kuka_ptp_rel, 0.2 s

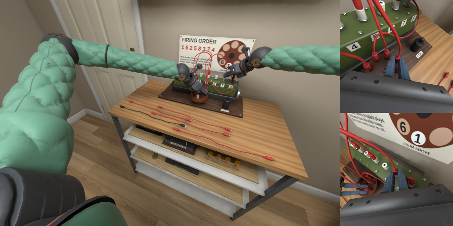R joints 110 32 -110 95 87 -33 24, 932 16 1012, 53 54 -66, 71 -70 0, 10. L joints 110 49 -116 113 82 -27 21, 824 113 935, 49 -59 -64, -76 -65 1, 10. Torso joints 535. Base. Camera 142 36 1304, 70 32 -64, 41 -91 0

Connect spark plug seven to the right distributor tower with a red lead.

R: PTP_REL {A1 -0.10, A2 0.10, A3 -0.15, A4 0.28, A5 -1.09, A6 0.49, A7 0.78}
R: GRIP(21.4)
L: PTP_REL {A1 -0.27, A2 -0.03, A3 -0.02, A4 -0.11, A5 -0.27, A6 0.15, A7 0.04}
L: GRIP(21.4)
